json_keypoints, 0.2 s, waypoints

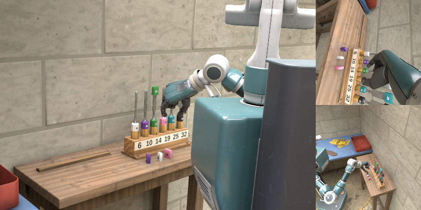R 583 28 161, 60 -6 -80, 6 100 -3, 19, tips 15 23 125, 15 72 126, 6 43 74, -10 41 66, -21 39 60. Base. Camera -673 382 502, 94 -23 -24, -22 -97 5
{"arm": {"points": [510.7, 34.4, 256.3, 581.5, 8.2, 161.0, 583.8, 47.1, 160.0], "thumb": [15.2, 23.4, 124.7], "index": [15.3, 71.6, 125.6], "middle": [6.1, 43.0, 74.4], "ring": [-9.9, 40.6, 65.6], "little": [-21.4, 38.6, 59.7]}, "base": [0.0, 0.0, 0.000]}

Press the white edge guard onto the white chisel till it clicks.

{"arm": {"points": [505.5, 32.8, 205.6, 578.3, 29.6, 108.4, 569.4, 66.1, 107.8], "thumb": [15.3, 24.2, 124.7], "index": [15.3, 67.8, 125.1], "middle": [6.0, 43.5, 73.9], "ring": [-9.9, 40.6, 65.0], "little": [-20.9, 39.1, 59.4]}, "base": [0.1, 0.0, 0.001]}
